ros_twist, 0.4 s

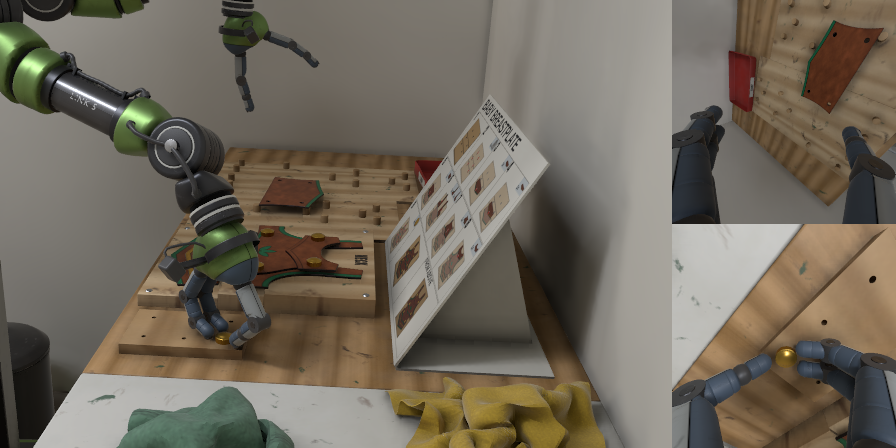R 392 -387 -13, 0 0 -100, -70 71 0, 24, tips 0 -21 130, 12 20 130, -12 20 131. L 442 269 196, 58 8 -81, -80 -11 -59, 126, tips 0 75 145, 12 -74 147, -12 -74 147. Base. Camera 465 -1261 453, 6 94 -33, 100 -5 4

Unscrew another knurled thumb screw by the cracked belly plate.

right_twist: {linear: {x: 0.000, y: 0.009, z: 0.078}, angular: {x: -0.01, y: 0.01, z: -1.67}}
right_gripper: {position: 0.024}
right_thumb: {thumb_x: 0.000, thumb_y: 0.000, thumb_z: 0.000}
right_index: {index_x: 0.000, index_y: 0.000, index_z: 0.000}
right_middle: {middle_x: 0.000, middle_y: 0.000, middle_z: 0.000}
left_twist: {linear: {x: 0.000, y: 0.000, z: 0.000}, angular: {x: 0.00, y: 0.00, z: 0.00}}
left_gripper: {position: 0.126}
left_thumb: {thumb_x: 0.000, thumb_y: 0.000, thumb_z: 0.000}
left_index: {index_x: 0.000, index_y: 0.000, index_z: 0.000}
left_middle: {middle_x: 0.000, middle_y: 0.000, middle_z: 0.000}
cmd_vel: {linear: {x: 0.000, y: 0.000}, angular: {z: 0.000}}
